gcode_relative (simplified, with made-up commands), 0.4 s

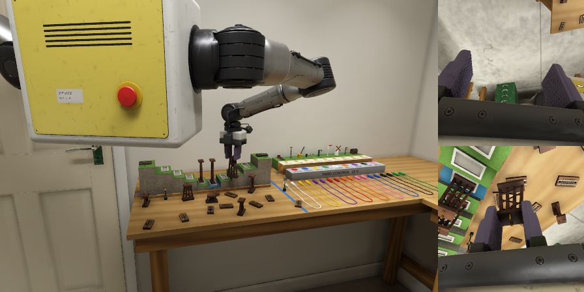R 498 -177 162, 0 0 -100, -41 -91 0, 29. L 302 410 602, 0 0 -100, 0 -100 0, 94. Base. Camera -502 -285 444, 96 16 -24, 16 -99 0

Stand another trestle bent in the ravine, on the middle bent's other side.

T1 G91 G1 X43.1 Y34.6 Z5.5 A0.0 B-0.3 C-31.4 S0.0
